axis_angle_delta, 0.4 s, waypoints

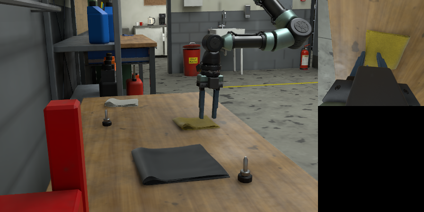R 301 104 777, 6 -2 -100, 95 -31 6, 34. Camera 1037 1028 1104, -49 -84 -24, -86 51 -3

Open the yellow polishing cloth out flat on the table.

position: 0.0 -0.1 -1.5; rotation: -0.69 -0.58 0.44 0.1
